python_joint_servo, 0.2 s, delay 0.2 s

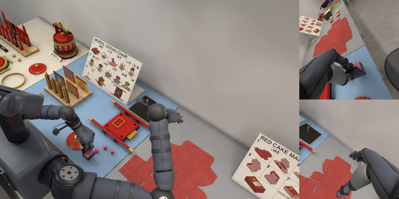R joints 74 59 -45 111 66 -95 40, 540 -300 372, 0 0 -100, 100 0 0, 96, tips 15 -12 123, 21 106 124, 4 106 125, -13 107 122, -28 104 102. L joints 27 35 -52 130 55 -76 -12, 327 29 106, 0 0 -100, -14 99 0, 3, tips 15 -36 125, 25 -53 126, 6 -55 125, -10 -41 58, -21 -39 53. Torso joints 740. Camera -124 -688 1353, 55 41 -73, 64 -77 6
right.servo_j([1.290, 1.030, -0.789, 1.930, 1.149, -1.658, 0.702])
right.gripper.move(0.096)
right.move_thumb(0.015, -0.012, 0.123)
right.move_index(0.021, 0.106, 0.124)
right.move_middle(0.004, 0.106, 0.125)
right.move_ring(-0.013, 0.107, 0.122)
right.move_little(-0.028, 0.104, 0.102)
left.servo_j([0.479, 0.617, -0.914, 2.274, 0.958, -1.321, -0.216])
left.gripper.move(0.003)
left.move_thumb(0.015, -0.036, 0.125)
left.move_index(0.025, -0.053, 0.126)
left.move_middle(0.006, -0.055, 0.125)
left.move_ring(-0.010, -0.041, 0.058)
left.move_little(-0.021, -0.039, 0.053)
torso.move(0.740)

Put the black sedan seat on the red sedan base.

left.servo_j([0.661, 0.587, -0.831, 2.031, 1.215, -1.347, -0.423])
left.gripper.move(0.000)
left.move_thumb(0.017, -0.051, 0.120)
left.move_index(0.022, -0.045, 0.123)
left.move_middle(0.006, -0.049, 0.122)
left.move_ring(-0.011, -0.042, 0.056)
left.move_little(-0.021, -0.040, 0.052)
